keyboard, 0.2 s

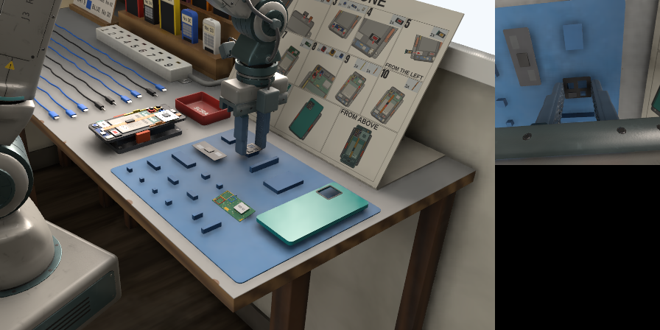R 22 489 908, -3 100 -2, 78 3 63, 33. Camera 509, 2 50 86, 100 -3 0

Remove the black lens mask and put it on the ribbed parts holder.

> d1 f2 x9
